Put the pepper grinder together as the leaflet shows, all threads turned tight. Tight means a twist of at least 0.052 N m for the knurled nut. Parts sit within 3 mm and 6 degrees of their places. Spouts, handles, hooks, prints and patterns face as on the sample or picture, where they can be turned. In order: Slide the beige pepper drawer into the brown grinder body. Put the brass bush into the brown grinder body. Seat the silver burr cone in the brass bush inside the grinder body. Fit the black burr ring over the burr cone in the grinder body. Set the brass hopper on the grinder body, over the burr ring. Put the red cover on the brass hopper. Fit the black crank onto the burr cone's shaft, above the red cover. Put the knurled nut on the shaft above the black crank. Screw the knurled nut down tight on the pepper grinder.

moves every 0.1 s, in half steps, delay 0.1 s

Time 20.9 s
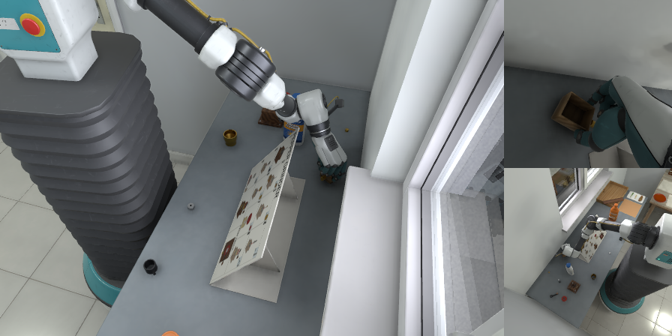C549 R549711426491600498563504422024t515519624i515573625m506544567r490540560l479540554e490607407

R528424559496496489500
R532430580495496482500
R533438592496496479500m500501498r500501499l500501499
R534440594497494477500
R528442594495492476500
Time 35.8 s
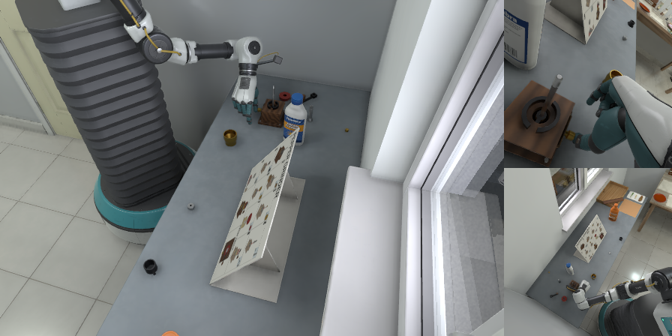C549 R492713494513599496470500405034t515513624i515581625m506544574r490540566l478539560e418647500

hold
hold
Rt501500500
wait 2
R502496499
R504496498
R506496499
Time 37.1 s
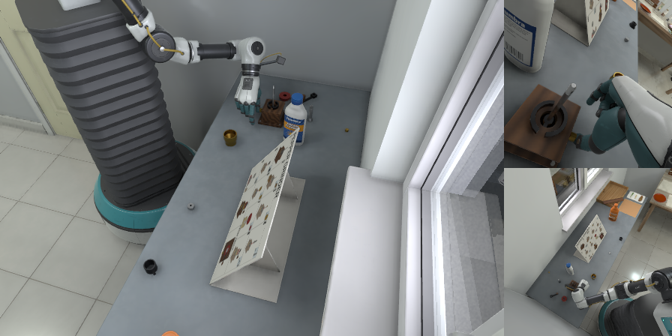C549 R495713493513599496470500404035t513513624i515581625m506544574r490540566l478539560e420646500

Rt504500500
hold
R496496502
R481488507
R463476512
R453452513t501500500
R455426509499496498500t498500500
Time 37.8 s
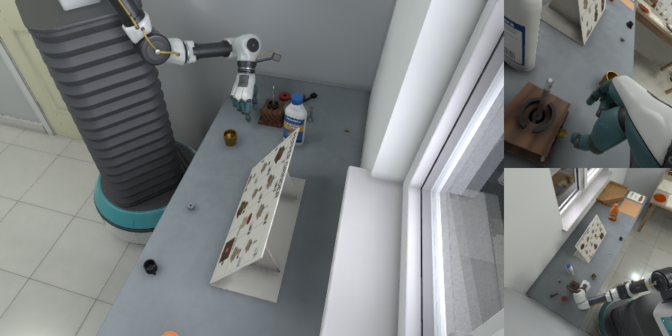C549 R490710495513599496470500405035t517512624i515581625m506544574r490540566l478539560e416648500

R460406496496488493500
R462402481495480489500
R462400470493474486500
R465402466492472484500
R468408467495472485500
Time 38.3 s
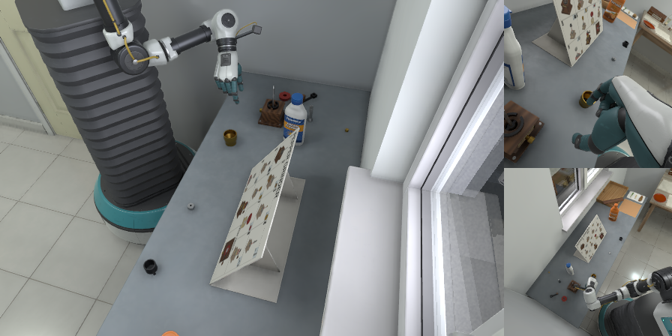C549 R480686491523597496485499401035t515512624i515581625m506544574r490540566l478539560e401651492

R470418471496476487500
R478438478496482488500
R486456485496486493500
R495476494498492496500
R498490501499498498500
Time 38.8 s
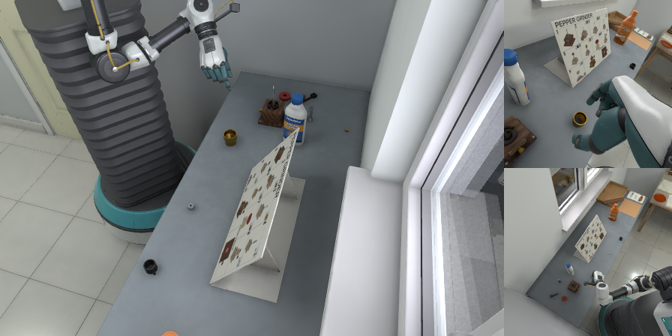C549 R475669485533594498503497400035t515512624i515581625m506544574r490540566l478539560e389650480

hold
hold
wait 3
R501500502
R502500504
hold
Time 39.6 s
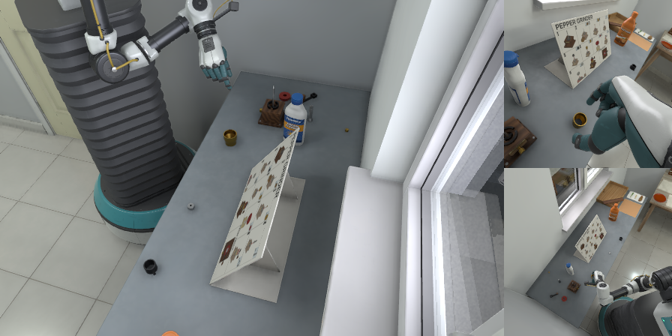C549 R475669485533594498503497400035t515512624i515581625m506544574r490540566l478539560e389650480

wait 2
Ri500501500
Rt500494501i500507501
Rt500486501i500516501
Rt500479499i500520499
Rt500481498i500517497
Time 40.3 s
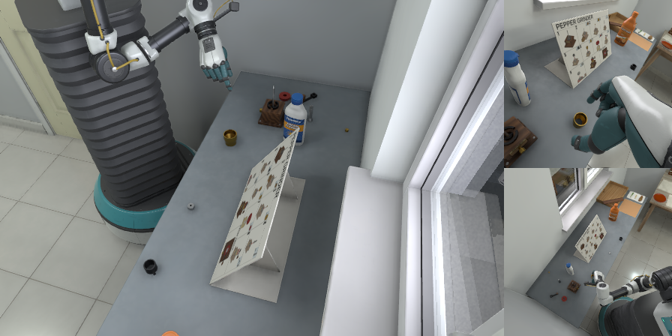C549 R475669485533594498503497400044t515507625i515588626m506544574r490540566l478539560e389650480

hold
hold
hold
hold
B500499501
B503495509
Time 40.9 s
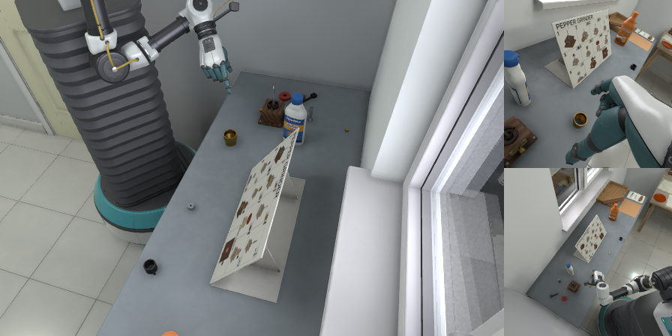C549 R475669485533594498503497400072t515488623i515605623m506544574r490540566l478539560e389650480

B507487524
B512479540
B516472552
B520466561
B522463568
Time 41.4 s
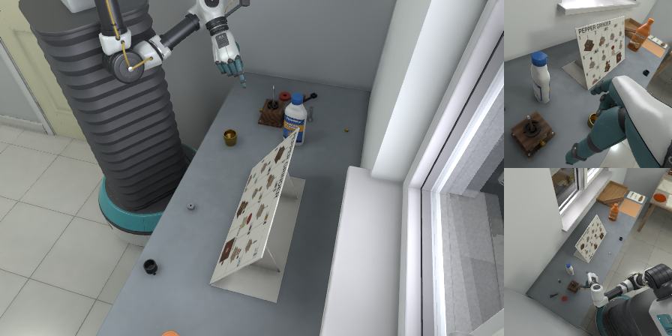C549 R488669493534594501514496401072t515488623i515605623m506544574r490540566l478539560e404650478

B523462571
B522464568
R493494505 B520467563
B517472553
B513479540
